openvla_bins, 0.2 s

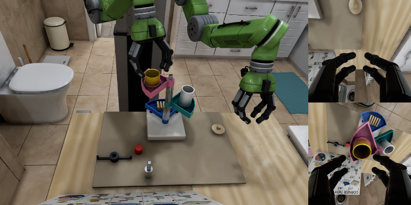R -6 -105 650, 12 88 45, 92 -27 29, 65, tips 18 -40 147, 18 40 147, -18 39 146, -18 -39 146. L 302 46 650, 1 91 42, 100 -5 7, 19, tips 18 19 145, 18 -17 144, -18 -17 144, -18 17 144. Base. Camera 1497, 7 -73 -68

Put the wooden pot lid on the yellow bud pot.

106 129 110 127 128 134 130 128 128 128 128 128 128 128 128 128 128 128 128 123 126 146 130 147 147 38 128 128 129 128 127 129 128 127 129 128 129 129 128 128 128
